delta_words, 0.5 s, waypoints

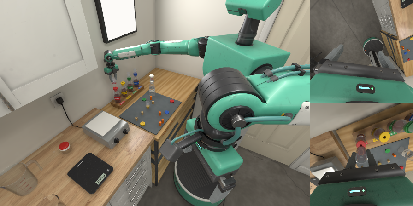R -354 659 1114, 0 100 0, 64 0 77, 33. L 102 342 172, 0 100 0, -30 0 95, 110. Base. Camera 932, -1 64 77, 100 1 0

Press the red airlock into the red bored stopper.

R left 1 down 1 near 2 tipaway 0 close 10 L left 1 down 1 near 1 tipaway 0 B500500500
